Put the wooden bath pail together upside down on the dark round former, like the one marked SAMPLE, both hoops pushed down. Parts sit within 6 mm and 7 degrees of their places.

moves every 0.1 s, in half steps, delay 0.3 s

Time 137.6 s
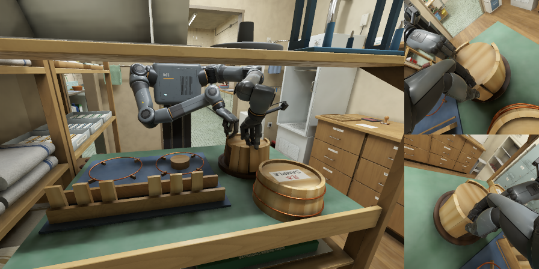C519 R535575464498600500580502440006t517536624i524558624m506557624r486543556e431559480 L554573423511598486525483405006t519469626i524447622m506447619r487460567e562504490

L509500495501524502500
L509500495501524504500
L509500495499522504500
L508500498499522504500
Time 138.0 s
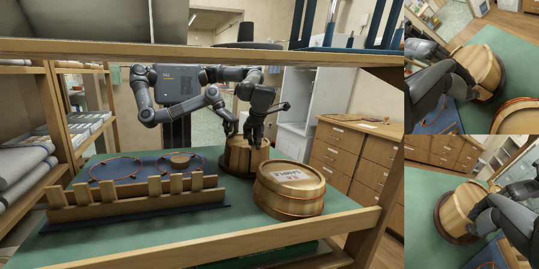C519 R535575464498600500580502440006t517536624i524558624m506557624r486543556e431559480 L556573423507598484512483402006t519469626i524447622m506447619r487460567e562504490

L510498497499522502500
L509498495501520502500
L507500496501518502500
L502500501501512502500
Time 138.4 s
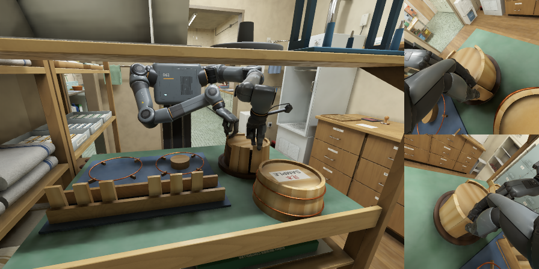C519 R535575464498600500580502440006t517536624i524558624m506557624r486543556e431559480 L558573422501599483495484401006t519469626i524447622m506447619r487460567e562505490

L500500508e510492508
L499498513e510490508
L499498513500500500500
L496500507
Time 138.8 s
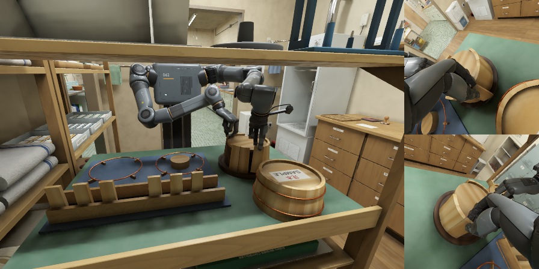C519 R535575464498600500580502440006t517536624i524558624m506557624r486543556e431559480 L559573422497599484484484403006t519469626i524447622m506447619r487460567e563505491

L493500504
L490500501
L490500501500498500500
L492500500500492500500
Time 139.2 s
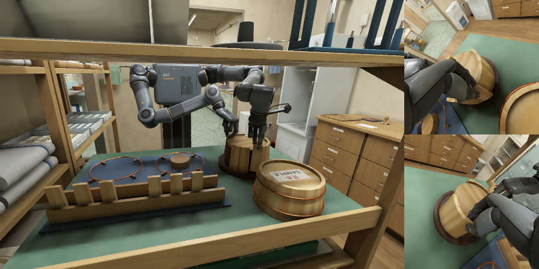C519 R535575464498600500580502440006t517536624i524558624m506557624r486543556e431559480 L559573424497599484484484403006t519469626i524447622m506447619r487460567e565503492

L492498502499484498500
L495498504499478496500
L495500504499478496500
L495502504501480496500
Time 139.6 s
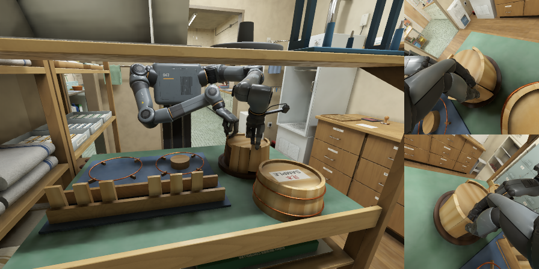C519 R535575464498600500580502440006t517536624i524558624m506557624r486543556e431559480 L557573424498599484488484402006t519469626i524447622m506447619r487460567e564503492

L495502504501484498500
L497504503500490500500
L499508504
Rt503516494 L499510504
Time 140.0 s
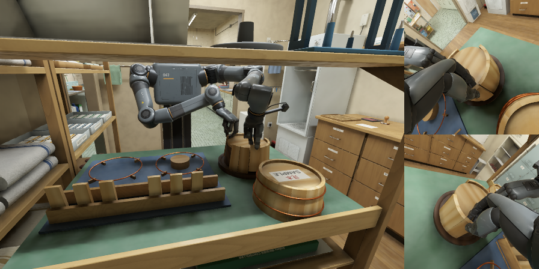C519 R535575464498600500580502440006t517536624i524558624m506557624r486543556e431559480 L556573425504599484503484401006t519469626i524447622m506447619r487460567e564504492

L499510504
L499510502
L501508504
hold
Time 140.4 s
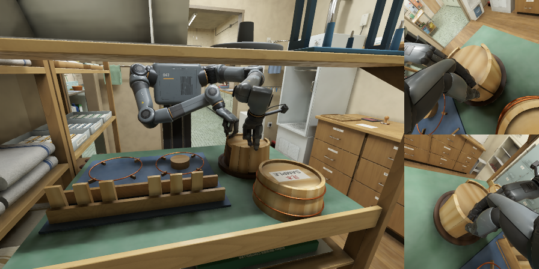C519 R535575464498600500580502440005t517536624i524558624m506557624r486543556e431559480 L555575425504599484506484402006t519469626i524447622m506447619r487460567e565505492

L501502502
hold
hold
Lt499506500i500500501m500501500
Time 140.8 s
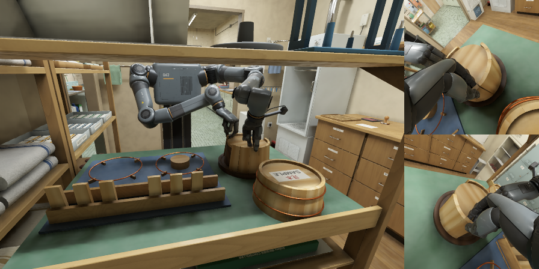C519 R534575464498600500580502440005t518536623i525558624m506557624r486543556e431559480 L555576426504599484506483402005t519469626i524448622m506447619r487460567e565505493

Lt498511501i500500501m500501500
Lt498513501i500499500m500500499
Lt498513500i500499500m500499500
Lm500499500
Lt499507499
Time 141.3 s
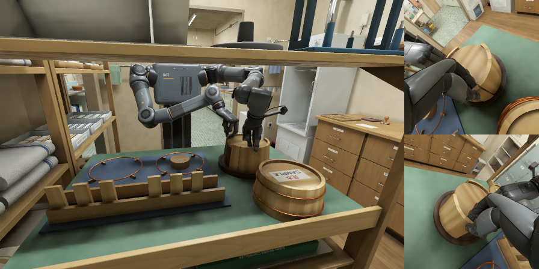C519 R534575464498600500580502440005t518536623i525558624m506557624r486543556e431559480 L555576426504599484506483402010t518474626i524449622m506447619r487460567e565505493

Lt499508499
Lt499508498
Lt499508498
Lt499509498
